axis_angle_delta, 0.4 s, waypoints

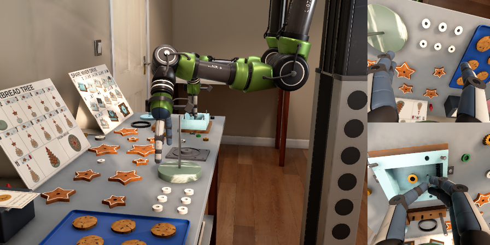R 393 -358 928, -1 7 -100, 15 99 7, 0, tips 0 -9 145, 12 9 147, -12 4 145. L 484 330 986, 0 0 -100, 5 100 0, 126, tips 0 75 145, 12 -74 147, -12 -74 147. Base. Camera 408 1281 1302, 2 -97 -25, -100 -2 1

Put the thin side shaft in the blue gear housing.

right position: 0.0 0.0 -0.5; rotation: 0.09 -1.00 0.00 0.6; thumb: 0.0 0.3 -0.1; index: 0.0 -0.6 -0.2; middle: 0.0 0.1 0.0
left position: 0.0 0.0 0.0; middle: 0.0 0.0 0.0
